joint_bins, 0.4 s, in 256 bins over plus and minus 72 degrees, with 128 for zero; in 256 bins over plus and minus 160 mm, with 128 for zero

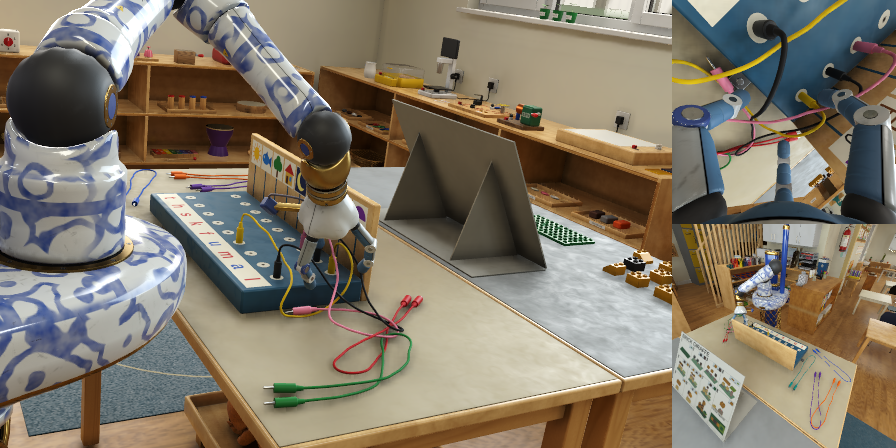R joints -41 63 -64 128 113 65 -99, 512 -21 817, 43 21 -88, 89 5 44, 85, tips 0 -50 146, 44 25 147, -44 25 147. Torso joints 527. Base. Camera -364 -764 1244, 73 62 -30, 67 -73 12

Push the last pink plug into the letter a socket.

132 134 135 125 136 127 125 153 128 128 128 128 128 128 128 128 128 128 128 128 128
